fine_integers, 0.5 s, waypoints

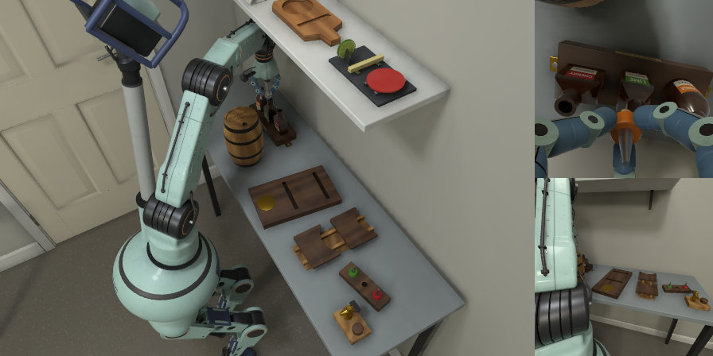R 369 414 172, 0 -1 -100, 14 99 -1, 18, tips 0 -15 145, 15 8 146, -17 10 146. Base. Camera 83 -769 1176, 13 62 -77, 95 -29 -7
36896,41404,17161,-2268,-31319,91,1831,0,-1467,14547,1475,828,14557,-1703,1025,14578,0,0,0

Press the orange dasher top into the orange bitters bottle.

36304,50059,17447,-2260,-31329,-44,337,0,194,13662,-669,-332,13209,523,-292,13234,7,-3,0
